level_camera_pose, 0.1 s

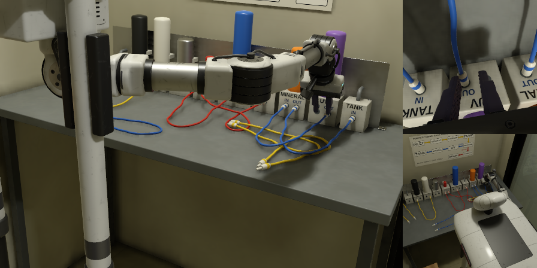R 369 417 1329, 23 87 44, -90 1 44, 25. Base. Camera 479, 1 36 93, 100 -4 0
R592604582523587544410501544025 B500500500

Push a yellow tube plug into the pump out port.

R580602580511587548402500522030
